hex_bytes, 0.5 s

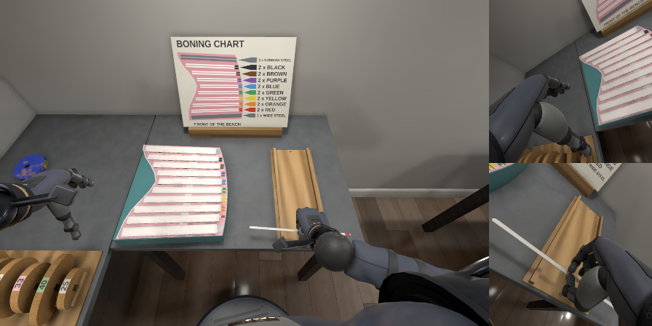R 160 656 240, 0 100 3, 0 -3 100, 0, tips 17 37 106, 19 54 108, 6 44 70, -10 41 62, -22 40 56. L -339 435 211, 0 100 0, 22 0 -98, 96, tips 15 12 123, 21 -106 124, 4 -106 125, -13 -107 122, -28 -104 102. Base. Head -13 53. Camera 1469, 0 80 60, 100 0 0

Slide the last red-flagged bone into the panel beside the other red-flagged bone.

A7F9DF7D185283B7CDFF1800800800800800800800800800800800800800800800800800800800800800000800800800800800800800800800800800800800800800800800800800800
